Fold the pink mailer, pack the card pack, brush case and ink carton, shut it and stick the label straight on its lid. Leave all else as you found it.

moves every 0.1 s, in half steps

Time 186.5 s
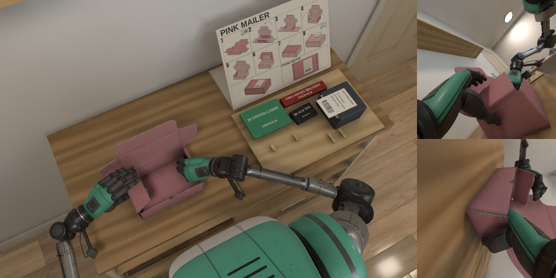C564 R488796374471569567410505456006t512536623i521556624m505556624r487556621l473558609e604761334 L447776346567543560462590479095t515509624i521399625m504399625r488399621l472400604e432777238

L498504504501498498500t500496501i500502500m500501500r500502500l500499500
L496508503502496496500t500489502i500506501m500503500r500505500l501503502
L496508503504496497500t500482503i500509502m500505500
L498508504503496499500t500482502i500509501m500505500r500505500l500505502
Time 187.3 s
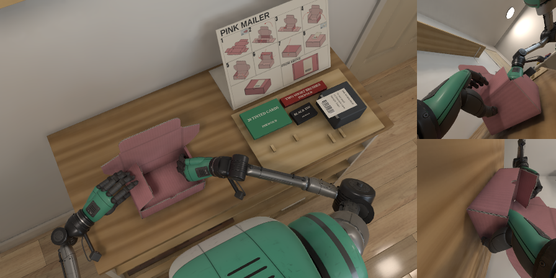C564 R488796374470568567411504455006t512535623i521556623m505556624r487555621l473558609e604761334 L445778345562541566462590479061t516488626i521415627m504409625r488408621l473407608e435778236

L501508507505490503500t500488498i500505499m500505500r500505500l500504501
L502508508504488505500t500489498i500505499m500506500r500506500l500505501
L503508511502488508500t500485497i500509498m500509499
L505510512501486514500t500505499i500499499m500506500r500505500l500504501
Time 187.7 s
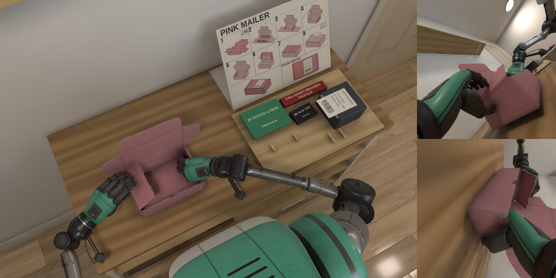C564 R488796374470568567411504455006t512535623i521556623m505556624r487555621l473558609e604761334 L445779346554543572459589477045t515480624i521423625m504417625r488415621l473413609e437779233

L507510513497486523500t500508500l500503500
L509510514493488530500t500508500i500497500m500503500r500505500l500504500
L507510513491488534500t500501500i500501500m499500500r500502500l500501500e474482477
L505510512491488534500t500491500i500505500m500501500r500506500l500506500
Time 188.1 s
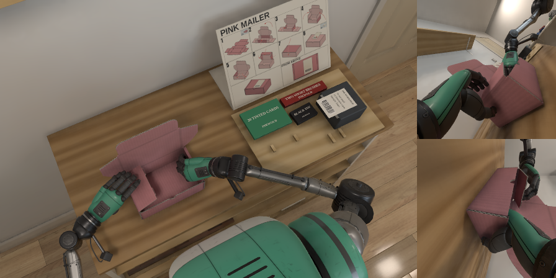C564 R488796374471569567410505456006t512535623i521556623m505556624r487556621l473558609e603761334 L446781348537556574444577469053t515488624i521420625m504419625r488419621l473416609e434777229

L504508509492490532500
L504506509497490528500i500504500l500505500
L504506509498492526500t500494499i500505500m500501500r500503500l500503500
L504508509496492525500t500494499i500505500m500502500r500503500l500503500
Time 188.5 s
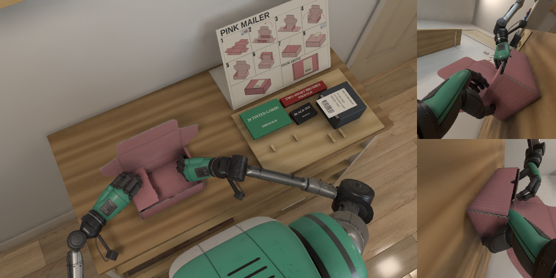C564 R488796374471568567410505456006t512535623i521556623m505556624r487556621l473558609e603761334 L446782349520564574432564463045t515482624i521423625m504420625r488425621l473423609e430774225

L504508509497492528500
L504512509497492530500t500494500i500504500m500502500r500502500l500502500
L504514509496494534500m500502500r500502500l500502500
L504514509496494534500t500494500i500503500m500502500r500502500
